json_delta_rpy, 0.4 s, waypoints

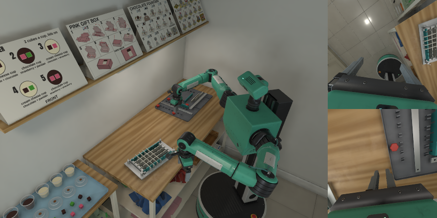R 380 -518 105, 0 1 -100, -79 -62 0, 20. L 587 273 320, 0 0 -100, 0 -100 0, 110. Base. Camera 917 1061 1329, -21 -78 -59, -97 25 2

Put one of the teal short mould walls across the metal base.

{"right": {"position": {"x": -80.8, "y": -121.7, "z": -4.8}, "rotation": {"roll": -0.3, "pitch": -0.2, "yaw": 2.3}}, "left": {"position": {"x": 0.1, "y": 0.1, "z": -0.1}, "rotation": {"roll": 0.0, "pitch": -0.1, "yaw": 0.0}}, "base": {"forward": 0.0, "left": -0.1, "turn_left": 0.0}}
